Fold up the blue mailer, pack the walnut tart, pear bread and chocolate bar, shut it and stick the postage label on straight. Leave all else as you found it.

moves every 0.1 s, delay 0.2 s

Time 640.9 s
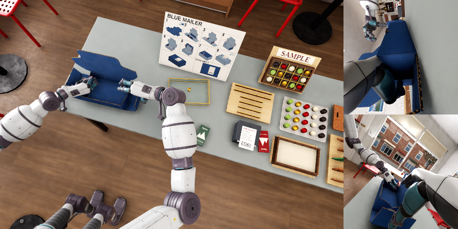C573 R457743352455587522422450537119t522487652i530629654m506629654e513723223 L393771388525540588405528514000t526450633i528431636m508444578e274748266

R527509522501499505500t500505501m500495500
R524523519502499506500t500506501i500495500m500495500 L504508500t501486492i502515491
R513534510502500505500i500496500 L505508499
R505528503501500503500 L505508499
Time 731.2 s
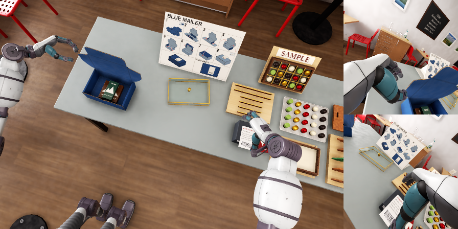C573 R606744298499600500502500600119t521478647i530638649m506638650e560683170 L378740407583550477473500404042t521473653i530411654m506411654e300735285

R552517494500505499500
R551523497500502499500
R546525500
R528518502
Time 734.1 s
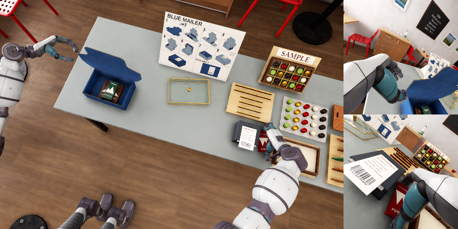C573 R631781296500600500509500600119t521478647i530638649m506638650e553701195 L378741407583550477473500404042t521473653i530411654m506411654e301735285

hold
hold
hold
R500499499
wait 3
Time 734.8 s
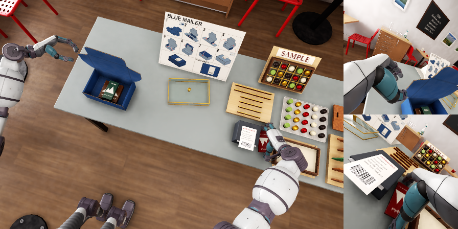C573 R632781296500600500509500600119t521478647i530638649m506638650e553701194 L378741407583550477473500404042t521473653i530411654m506411654e301735285

Rt500502501i500496502m500498501
Rt500506503i500493504m500494503
Rt500509505i500490505m500491504
Rt500511504i500489503m500489503
Rt500511503i500489502m500488502
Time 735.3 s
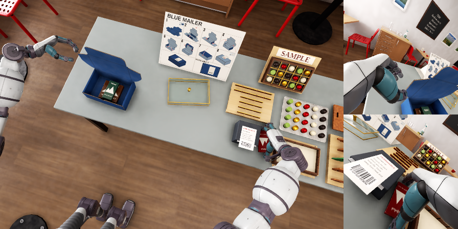C573 R631781296500600500509500600119t521482650i529632653m506635652e553701195 L378741407583550477473500404042t521473653i530411654m506411654e301735285

Rt500504501i500501500m500499501
Rt500509503i500497502m500499501
Rt500518504i500488504m500497501
Rt501525504i500481504m500493501
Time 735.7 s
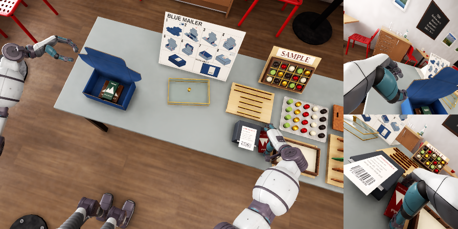C573 R632780296500600500509500600119t521489652i530628654m506628654e553701194 L378741407583550477473500404042t521473653i530411654m506411654e301735285

hold
Rt501526504i499478504m500490501
hold
hold
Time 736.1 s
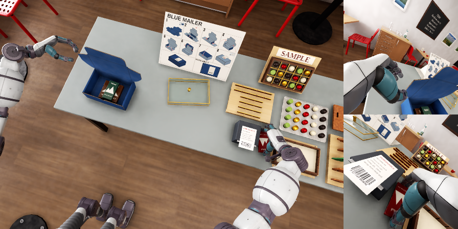C573 R632780296500600500509500600115t521492653i530626655m506627654e553701194 L378741407583550477473500404042t521473653i530411654m506411654e301735285

R500498500
R500491499
R502482499
R503474499
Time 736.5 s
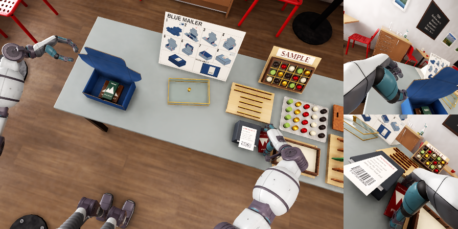C573 R631780296500600499509501600114t521491653i529625655m506626655e554700193 L378741407583550477473500404042t521473653i530411654m506411654e300735285

R501466497
R499459496
R497454495
R495455494e510477479
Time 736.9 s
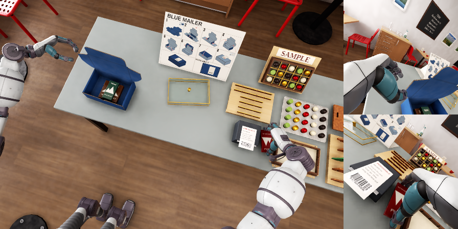C573 R632766295501600500509500600114t521491653i529625655m506626655e556695188 L378741407583550477473500404042t521473653i530411654m506411654e300735285

R496471496
R498488498
hold
R501500501
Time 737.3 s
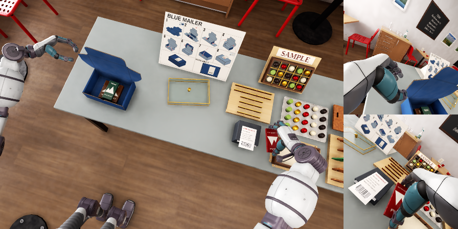C573 R631753293501600500509500600114t521491653i529625655m506626655e559689182 L378740407584550477473500404042t521473653i530411654m506411654e301735285

hold
hold
R478493504
R456487509500499500500
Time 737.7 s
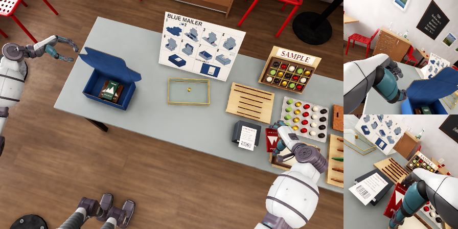C573 R631753293500600500509500600114t521491653i529625655m506626655e559689182 L378741407583550477473500404042t521473653i530411654m506411654e301735285

R445485511500497500500
R444487511500494500500
R445491513500489501500
R445494515500486501500e501498499
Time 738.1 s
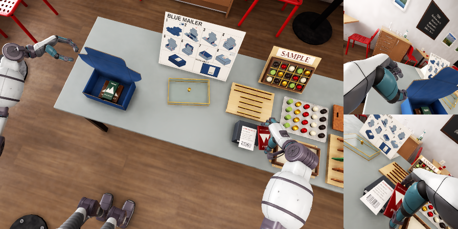C573 R614748297501600500506500600114t521491653i529625655m506626655e560685172 L378740407584550477473500404042t521473653i530411654m506411654e301735285

R446497516500485501500
R446497516500484501500
R445499516499484502500
R445500516499485501500
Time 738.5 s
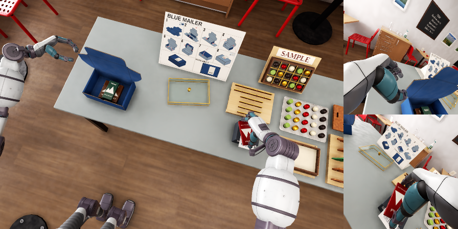C573 R589745305501600500484500599114t521491653i529625655m506626655e560685172 L378741407583550477473500404042t521473653i530411654m506411654e301735285

R445501517500485501500
R447500517500484501500
R447500517500484501500e495513520
R447501517500485501500e495512522
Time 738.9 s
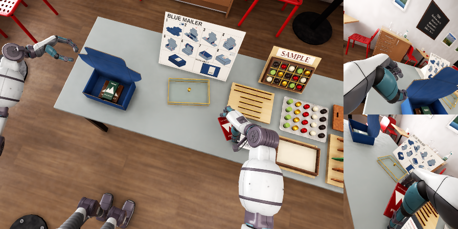C573 R566745313501600500463500593114t521491653i529625655m506626655e558691179 L378741407583550477473500404042t521473653i530411654m506411654e301735285

R446500517500485501500
R446500517500485501500
R447500517500485501500
R447500517500485501500
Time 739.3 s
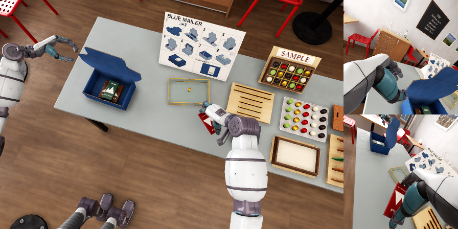C573 R544745320500600500443500582114t521491653i529625655m506626655e556697188 L378741407583550477473500404042t521473653i530411654m506411654e300735285

R447501517500485500500
R447500517500485500500
R447500517499485501500e486511535
R447500517499485501500e485509536
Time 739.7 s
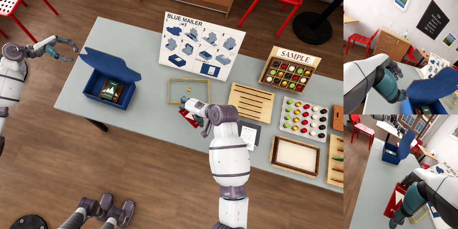C573 R521745328500600500426500568114t521491653i529625655m506626655e551704201 L378741407583550477473500404042t521473653i530411654m506411654e300735285

R447500517500485500500
R446500517500485500500
R447500518500485501500
R447500518500486501500
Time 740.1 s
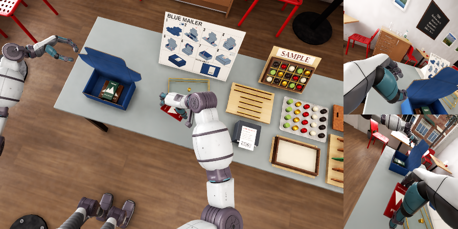C573 R499745336500600500413500550114t521491653i529625655m506626655e544708217 L378741407583550477473500404042t521473653i530411654m506411654e301735285

R447500517500489500500
R447500517500493500500
R447501518
R447502519e476505529
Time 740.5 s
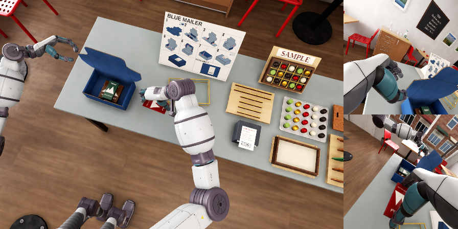C573 R479745343500600500407500536114t521491653i529625655m506626655e534712232 L378741407583550477473500404042t521473653i530411654m506411654e301735285

R448503520
R449505521
R449508522t500527504i500479503m500493500
R450509523
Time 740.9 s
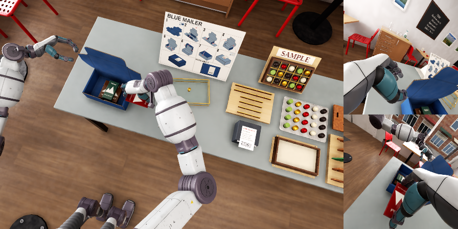C573 R457746351500600499406500534114t521491653i529625655m506626655e523714245 L378741407583550477473500404042t521473653i530411654m506411654e301735285

R450510524
R450511525
R451511525
R454511523e466499524
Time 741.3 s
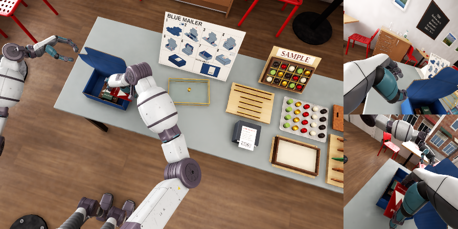C573 R436750361500600499406500534114t521491653i530625655m506625654e508716258 L378741407583550477473500404042t521473653i530411654m506411654e301735285

R471507515
R490502506
hold
hold
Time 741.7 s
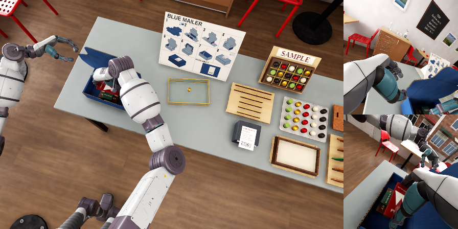C573 R420754369500600499406501534114t521491653i530625655m506625654e498715265 L377741407583550477473500404042t521473653i530411654m506411654e301735285

hold
hold
R499500501
hold
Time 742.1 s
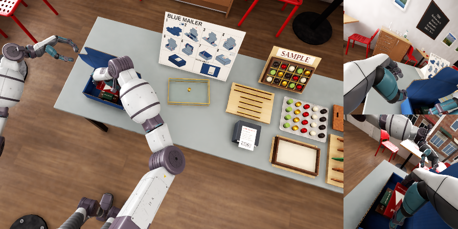C573 R421754369500600500406500534114t521491653i530625655m506625654e499716265 L378741407583550477473500404042t521473653i530411654m506411654e301735285

hold
hold
R499510501
R497521503
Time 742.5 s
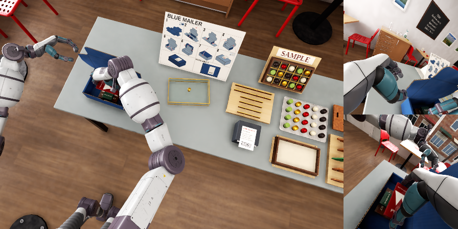C573 R421754369500600500406500534114t521491653i530625655m506625654e499716265 L378741407583550477473500404042t521473653i530411654m506411654e301735285

R496527503
R497524503500501500500
R498521501
R499517500
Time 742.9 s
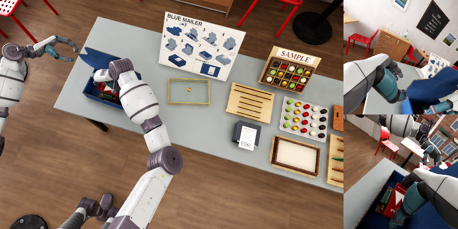C573 R420762370500600500406500534114t521491653i530625655m506625654e496719264 L378741407583550477473500404042t521473653i530411654m506411654e301735285

R500509500
hold
Rt502527504
hold
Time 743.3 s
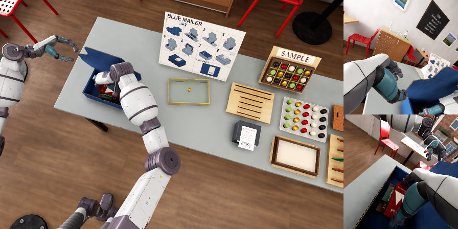C573 R419768371500600500406500535114t521491653i530624655m506625654e494720264 L378740407583550477473500404042t521473653i530411654m506411654e301735285

Rt501520504i499485503m500495501
Rt500507502i500495501m500498500
Rt499500500i500501500m500501500
Rt499500500
Rt500500501i500501500m500501500
Rt501500500m500501500
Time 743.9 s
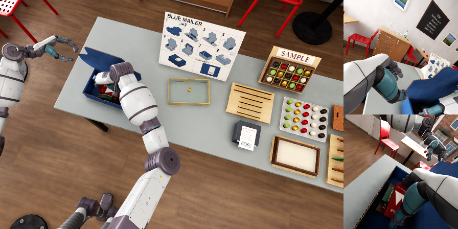C573 R419768371500600500406500535117t521489653i530626654m506626654e494720264 L378741407583550477473500404042t521473653i530411654m506411654e301735285

R500501500t500498499i500502499m500503500
Rt500492497i500506497m500508498
Rt500492496i500509496
Rt500495498i500506497
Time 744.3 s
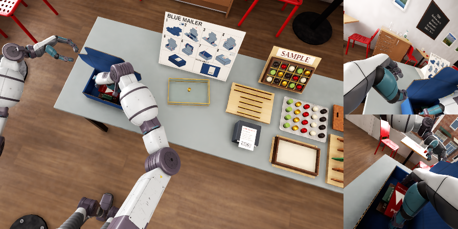C573 R419768371500600500406500535119t521486652i530629653m506630654e494721264 L378741407583550477473500404042t521473653i530411654m506411654e301735285

Ri500502499
hold
R500499500
R500493500
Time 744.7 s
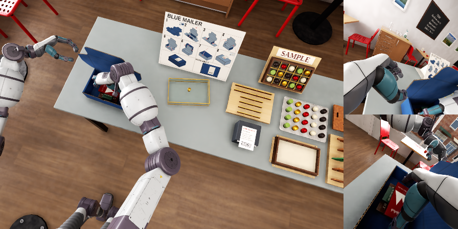C573 R419768371500600500406500535119t521481649i530635651m506635652e494721264 L378741407583550477473500404042t521473653i530411654m506411654e301735285

R500485500
R499475497
R498469494
R497467493
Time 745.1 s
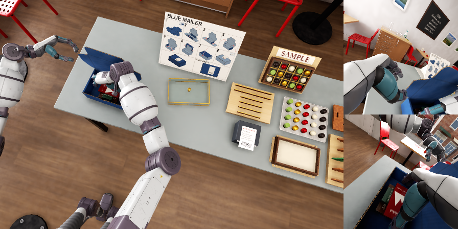C573 R419762370500600500406500535119t521481649i530634651m506635652e496719264 L378741407583550477473500404042t521473653i530411654m506411654e301735285

R497469493
R498481496
R500493499
hold
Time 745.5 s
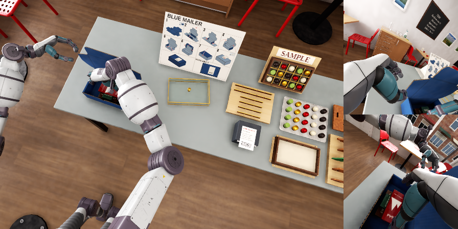C573 R418750368500600500406500535119t521481649i530634651m506635652e498716265 L378741407583550477473500404042t521473653i530411654m506411654e301735285

hold
hold
hold
hold
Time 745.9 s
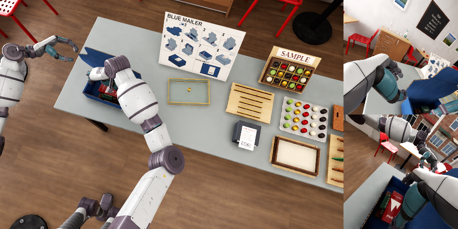C573 R418750368500600500406500535119t521481649i530634651m506635652e498716265 L378741407583550477473500404042t521473653i530411654m506411654e301735285

R500500499
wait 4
Rt500502501i500499501m500499500
Rt500503502i500497502m500497501
Rt500504502i500496503m500496502
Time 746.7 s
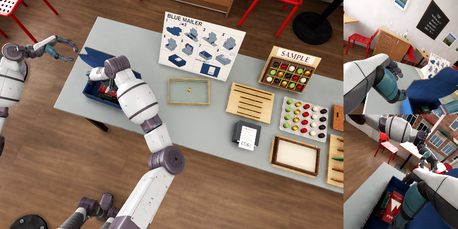C573 R418750367500600500406500535119t521481650i530634651m506635652e498716265 L378741407583550477473500404042t521473653i530411654m506411654e301735285

Rt501504502i500496502m500496502
hold
hold
hold
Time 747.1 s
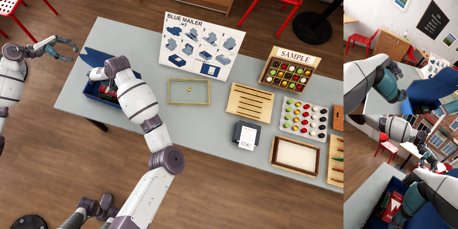C573 R418750367500600500406500535119t522486652i530630653m506630654e498716265 L378741407583550477473500404042t521473653i530411654m506411654e301735285

hold
R499488497501503500500t500508501i500497501m500496500e507496499
R498477493501508500500t500511501i500493501m500493500e512495496
R497470491502514501500t500513501i500490501m500490500
R496472490503519501500t499511500i500490500m500489500
R497473491503522501500t499511500i500490500m500489500
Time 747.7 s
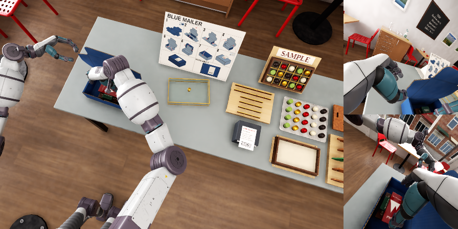C573 R417744366500600501409500542109t522495653i530624655m506625654e502715263 L378741407583550477473500404042t521473653i530411654m506411654e301735285

R497472493504523502500t500511500i500490500m500489500
R499472495504522502500t500511500i500490500m500489500
R499472496503522501500t500512500i500489500m500489500
R499470498503522501500t500511500i500489500m500489500
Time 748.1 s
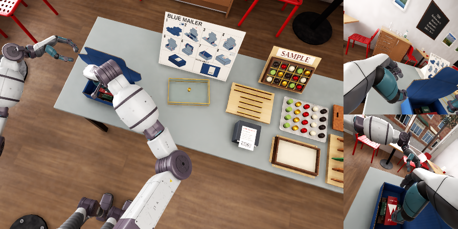C573 R416731362498600507430494571079t522510653i530610655m506610654e506716259 L378741407583550477473500404042t521473653i530411654m506411654e301735285

R499471499503522501500t500510500i500489500m500489500
R500471501503522501500t500508500i500489500m500489500
R500471503503522501500t500497500i500498500m500498500
R501471505504523501500t500504499i500496499m500498499
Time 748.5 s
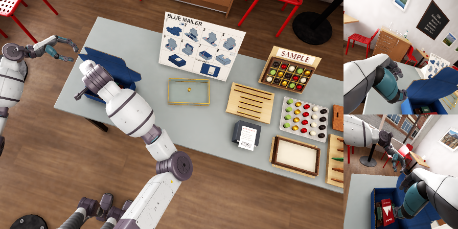C573 R416720362499599510453490588056t521522653i530598655m506598654e505715261 L378741407583550477473500404042t521473653i530411654m506411654e301735285

R501472506503523500500t500499500i500498500m500499500
R502473508503522500500t500503500i500495500m500495500
R503474511503522500500t500503500i500496500
R505478516503522500500t500502500i500498500m499500500
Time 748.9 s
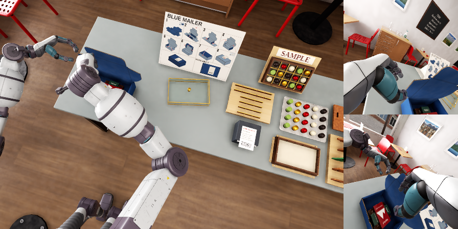C573 R417708364500599515484486598050t521523653i530593654m506594654e499713266 L378741407583550477473500404042t521473653i530411654m506411654e301735285

R506483521503522500500t501512499i500493499m500498500e489478520
R507491525503522500500t500500501i500499500m500499500e498468520
R509496527503521500500t500501500i500499500m500499500e501465519
R510501527502515500500t499496500i500503500m500499500e498476514
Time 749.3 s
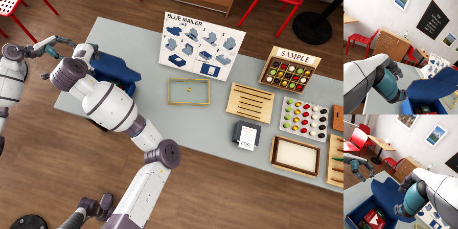C573 R419699371504598518516481597039t522530653i530587654m506591654e495705274 L378741407583550477473500404042t521473653i530411654m506411654e301735285

R510504527501508500500i500502500e495488508
R509505528501503500500t500499500e495494505
R509503526
R506503516
